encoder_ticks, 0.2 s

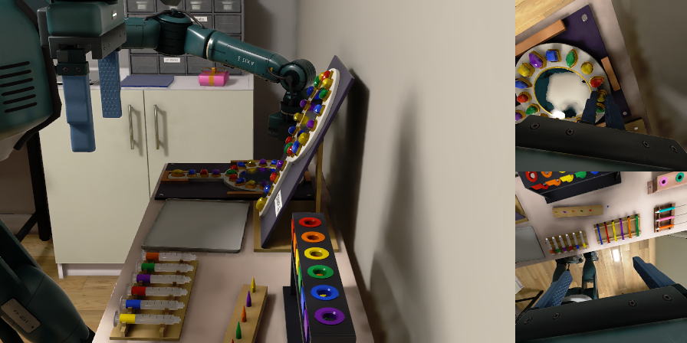R joints 136 72 -100 124 -58 110 -123, 301 -294 1121, 0 0 -100, 0 -100 0, 110. L joints 85 45 -99 72 -90 77 80, 551 321 836, 0 0 -100, 80 -60 0, 15. Torso joints 363. Base. Camera 458 -885 1290, 1 94 -35, 100 -1 1
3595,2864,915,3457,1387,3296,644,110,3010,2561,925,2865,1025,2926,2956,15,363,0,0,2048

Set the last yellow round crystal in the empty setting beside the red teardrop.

3594,2863,915,3457,1387,3296,644,110,3006,2559,925,2861,1024,2922,2954,0,363,0,0,2048
